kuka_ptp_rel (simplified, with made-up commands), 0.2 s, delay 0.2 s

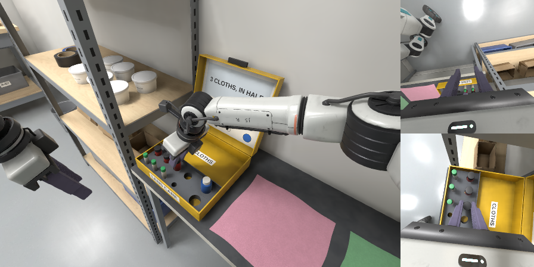R joints 89 1 -106 65 -90 54 15, 566 102 71, 23 29 -93, 78 -62 0, 24. L joints 78 80 -73 127 89 -80 7, 396 296 164, 20 -17 -97, 63 77 0, 43. Torso joints 373. Base. Head 3 41. Camera 154 4 550, 75 4 -66, 5 -100 0

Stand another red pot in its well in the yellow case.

R: PTP_REL {A1 -0.50, A2 -0.16, A3 -0.21, A4 -0.37, A5 -0.25, A6 -0.37, A7 -0.08}
R: GRIP(20.7)
